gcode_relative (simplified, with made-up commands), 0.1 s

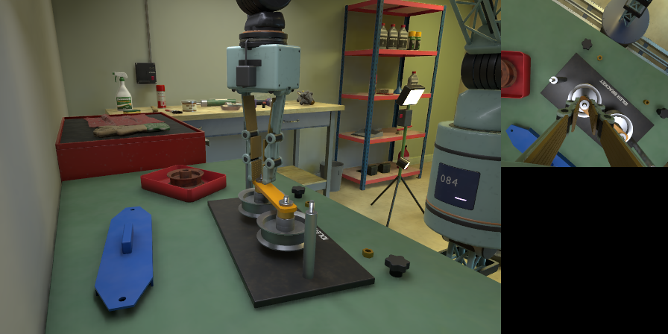R 802 -3 118, 0 0 -100, -41 91 0, 23. Camera 1119 573 314, -43 -86 -28, -89 45 0

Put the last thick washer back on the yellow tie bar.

G91 G1 X0.0 Y0.0 Z0.0 A0.0 B0.0 C0.0 S34.3
